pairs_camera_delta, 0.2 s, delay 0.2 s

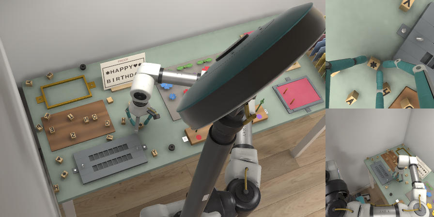R -108 73 1749, -11 50 86, -90 31 -30, 31, tips 0 -38 200, 12 7 200, -12 7 200. Base. Camera 1572, 11 -50 -86

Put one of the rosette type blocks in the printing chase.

position x=+0 y=+0 z=+0 grip=-8 thumb thumb_x=+0 thumb_y=+5 thumb_z=+0 index index_x=-3 index_y=-2 index_z=+0 middle middle_x=+4 middle_y=-2 middle_z=+0
